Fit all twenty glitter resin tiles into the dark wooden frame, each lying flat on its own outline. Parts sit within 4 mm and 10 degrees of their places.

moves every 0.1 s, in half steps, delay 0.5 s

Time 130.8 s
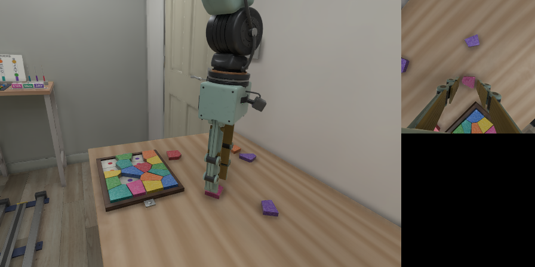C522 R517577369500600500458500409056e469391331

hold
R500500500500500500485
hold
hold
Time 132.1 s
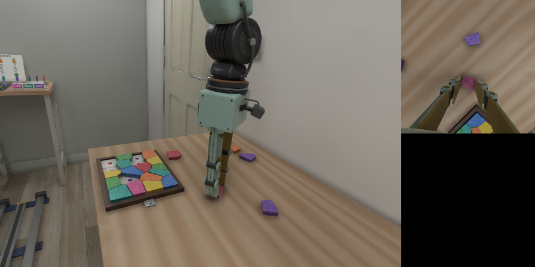C522 R516579369500600500458500409044e469392332

R416482538500520500500
R410492543501520501500
R404498543500520503500
R404502543501520504500
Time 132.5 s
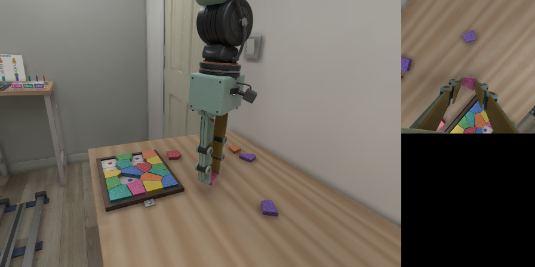C522 R510571372500600500449500414044e464387331

R404502543501520504500
R407502543501518504500
R411508542501518504500
R424514536501520504500
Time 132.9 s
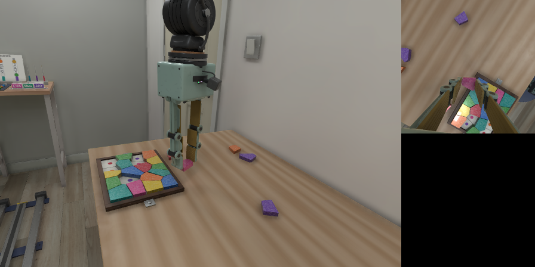C522 R492568380502600500437501422044e452382336

R439516528501520504500
R456518520503518503500
R471518513501514501500
R487514506
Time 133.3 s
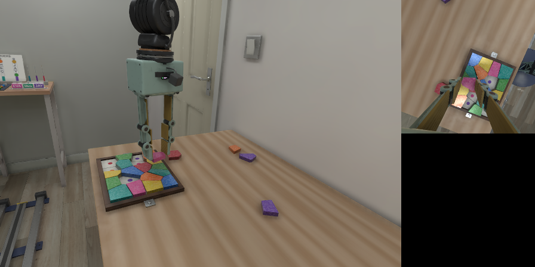C522 R471569390501600499426501433044e439380344

R499508501
hold
R500502500501500501500
hold
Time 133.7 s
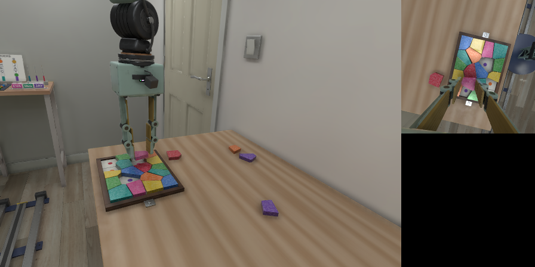C522 R459572395501600500417500444044e432381351

R500500500
R500500500
R500504500
R500510500
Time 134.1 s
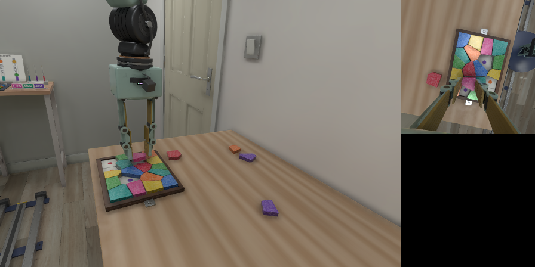C522 R458574396500600500416500445044e432382353

R500514500
R500514500
R500510500
R500506500500500500510
R500504500500500500505
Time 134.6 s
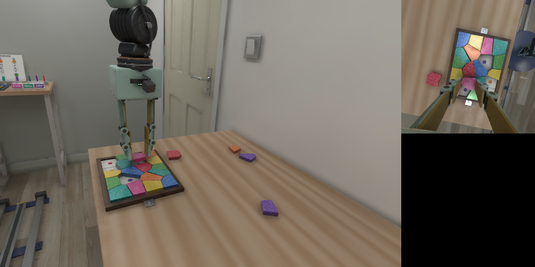C522 R458574396500600500416500445044e432383353

hold
hold
R500498500
R500490500
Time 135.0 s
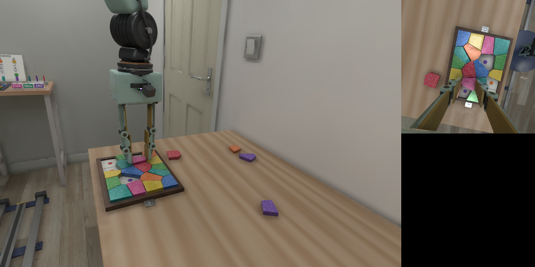C522 R458577396500600500416500445044e433385355

R501480499
R510474502500492500500
R521472505500484500509
R539474511500478500500
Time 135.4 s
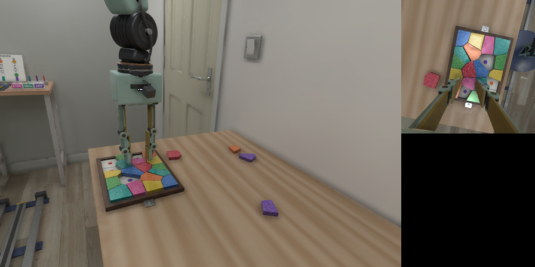C522 R458577396500600500416500445049e433385355

R554478516500472500500
R573486521500470500500
R584492521500472500500
R592496525500472500500
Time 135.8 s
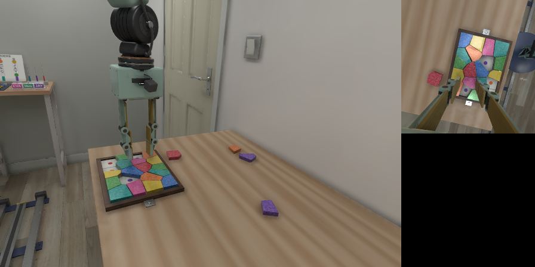C522 R460572396500600500420500440051e433382352

R596498526500470497500
R596500526500470497500
R595502525502472496500
R598502525502472496500
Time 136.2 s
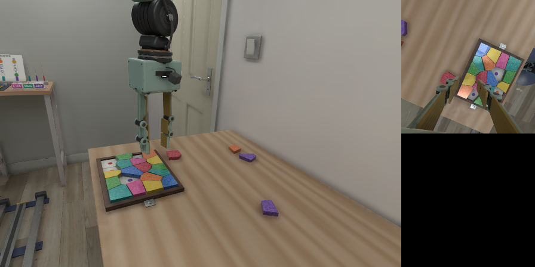C522 R475569400499600500434499425058e440384349

R596502526503472497500
R596502526503472497500
R596500526502470496500
R596500526502470496500
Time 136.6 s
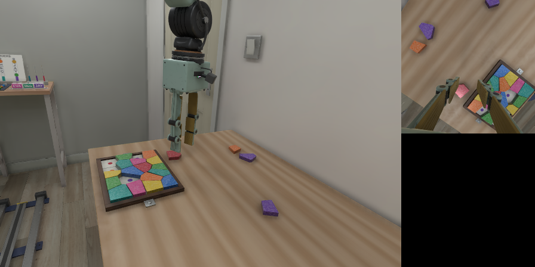C522 R496568406499600499453499412058e451391350

R596502526502472496500
R594508523502472496500
R588512523502472496500
R577518522504472496500
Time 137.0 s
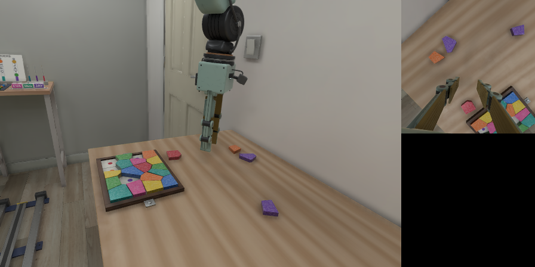C522 R514568411498600499471499404058e459398350

R563522519504472496500
R545524514502474496500
R526524508502480496500
R512516505502490496500
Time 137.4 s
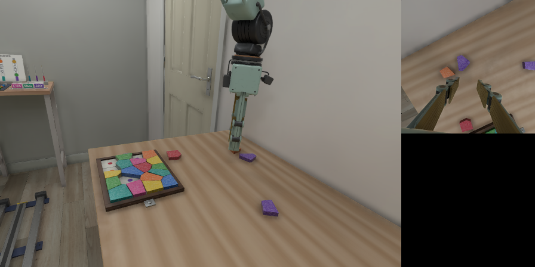C522 R535569416498600499493498400058e469410352

R504508502
hold
hold
R500500500501500499500
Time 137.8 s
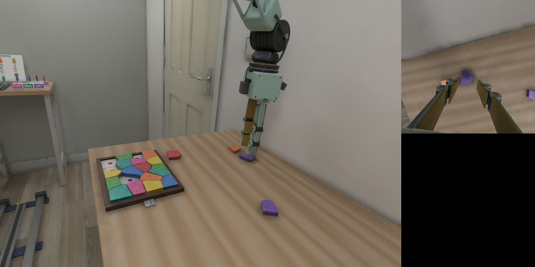C522 R547573419498600499513499401058e477421353

hold
hold
R499510499
R499518499
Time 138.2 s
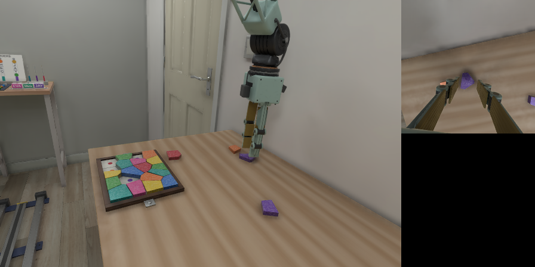C522 R548575420500600500516500401058e478423354

R500524500
R500520500
R500514500
R500508500
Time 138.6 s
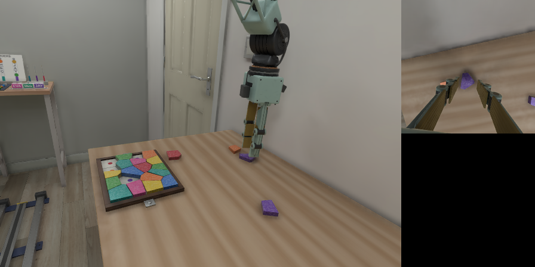C522 R548576420500600500516500401058e478423354

hold
hold
R500500500500500500485
hold
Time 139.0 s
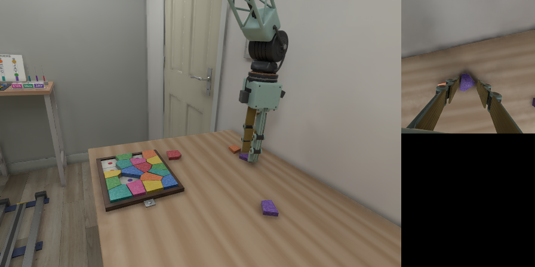C522 R548580419500600500516500401058e479426354

hold
hold
R500498500
R500490500
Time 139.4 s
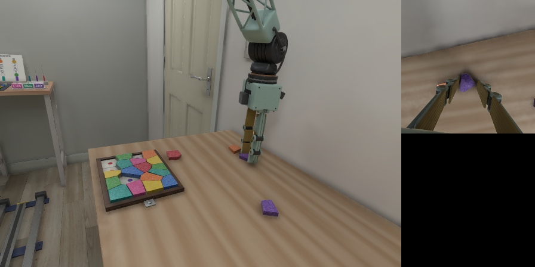C522 R548580420500600500516500401058e479426355

R497480500
R490464495500502500500
R481454490500504500500
R464452481500504500500
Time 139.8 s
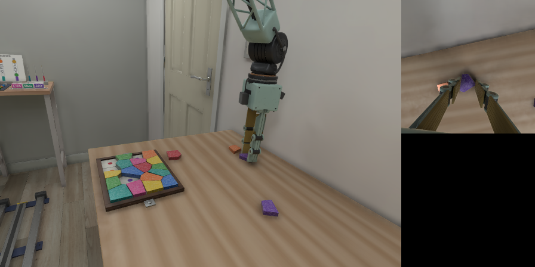C522 R548581420500600500516500401046e479426355

R450462475499506501500
R437472466499506501500
R426482459499506501500
R416490455499506501500
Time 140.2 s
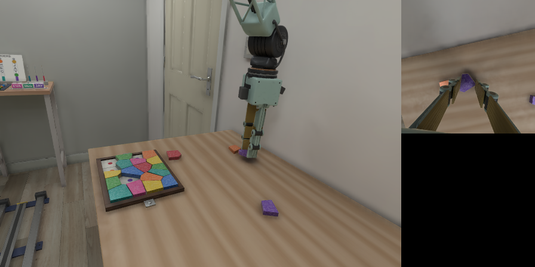C522 R547575419500600500515500401046e478422354

R415496453497506503500
R413500452497506503500
R412500453498506504500
R412498453498506504500
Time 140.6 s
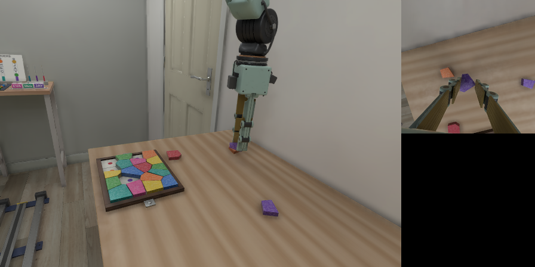C522 R535568413501600501511501401046e471409349

R415500453496506504500
R415500453496506504500
R413500454498506504500
R412500453498506504500
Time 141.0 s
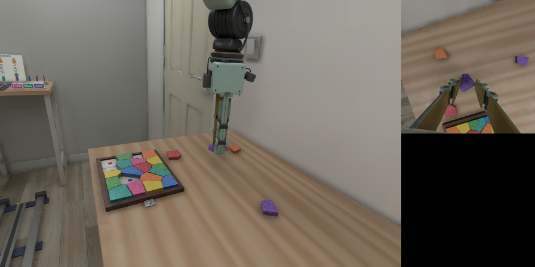C522 R517567402502600501506501400046e461396345

R415500453497508503500
R415500453496506504500
R413500454497506506500
R416506455498506504500
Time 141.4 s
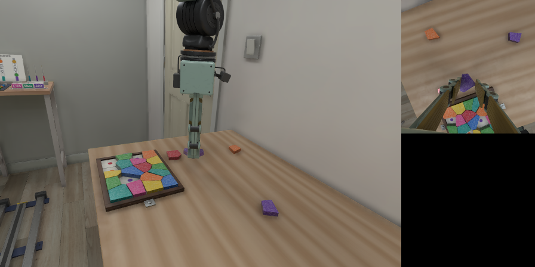C522 R498567392502600501501501400046e452386342

R422512458498506504500
R431516462497506503500
R445522469497506503500
R460524479498504504500
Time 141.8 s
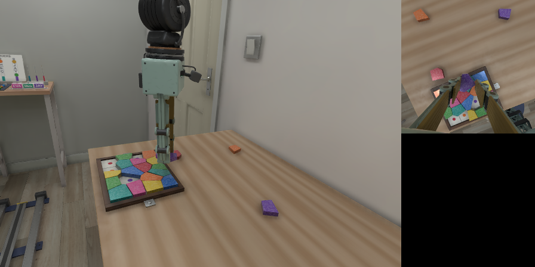C522 R476567381501600501496501400046e441377339

R475522487498504504500
R489516494
R497508497
hold
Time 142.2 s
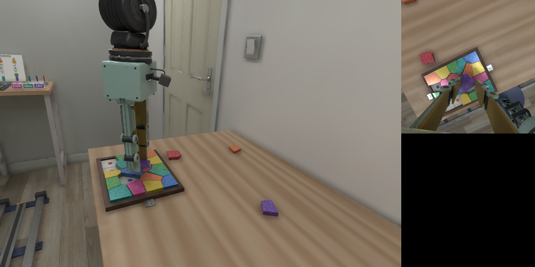C522 R462569373502600501491501400046e436374339

R501500501
hold
hold
R500506500
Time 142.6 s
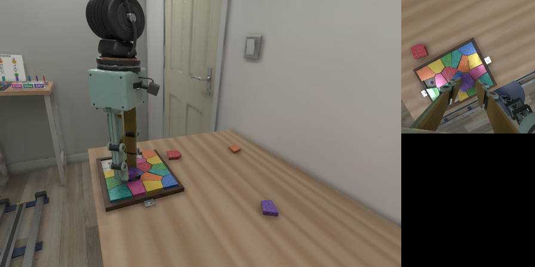C522 R457574371500600500489500401046e436376342

R500510500500502500500
R500514500
R500512500
R500512500
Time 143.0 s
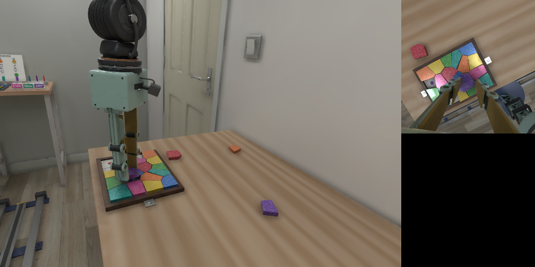C522 R458574371500600500489500401046e437377342

R500508500500500500505
R500504500
hold
hold
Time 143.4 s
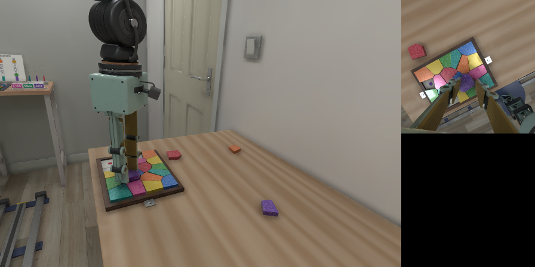C522 R458576371500600500488500401046e438378343

R500498500
R500490500
R501480499
R510474496
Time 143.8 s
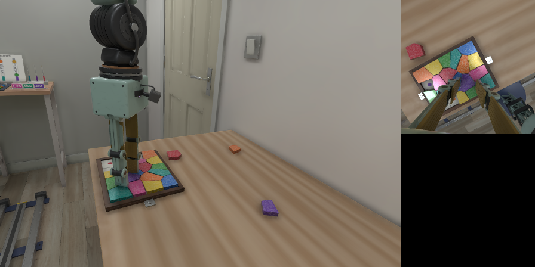C522 R458577371500600500488500401051e439379345

R521474497500498500506
R539474495
R554478492
R574486487
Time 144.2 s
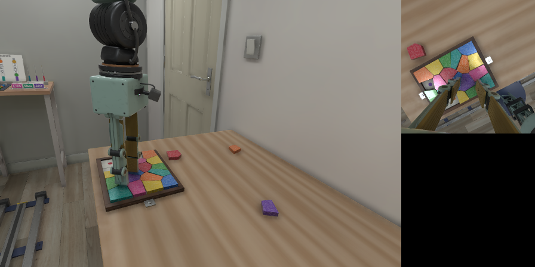C522 R458576371500600500488500401051e438379344

R587492486
R594496485
R596498484500498497500
R597500485
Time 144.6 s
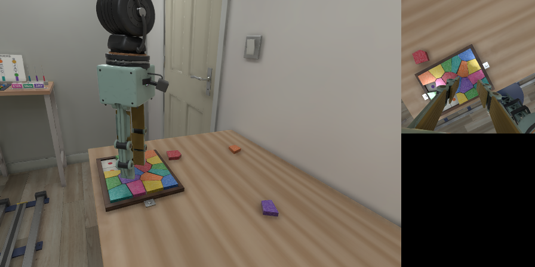C522 R464570370500600500489500401057e438375339

R599500484
R599502484
R599502484
R597500485499498496500
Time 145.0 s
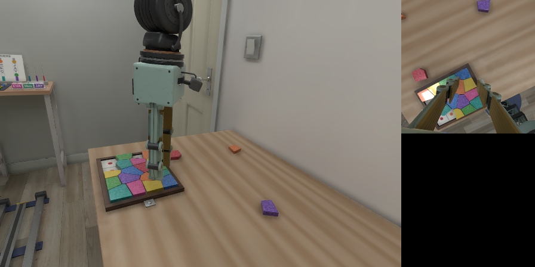C522 R483568367499600500489500401057e448376332

R599500484
R599502484
R597502485
R594506485
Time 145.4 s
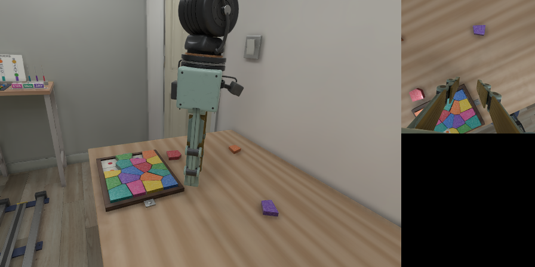C522 R507568363498600501490500400057e462382326

R590510486500498497500
R577518487
R564522491
R544524492
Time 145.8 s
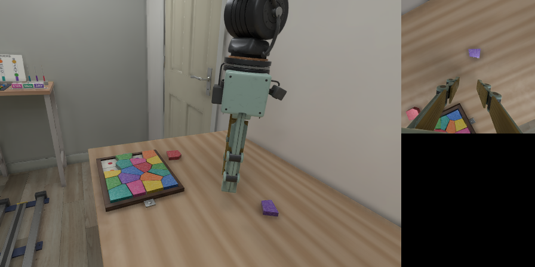C522 R528568359498600500491500400057e472388321

R529522496500500494500
R513516499
R503508500
hold
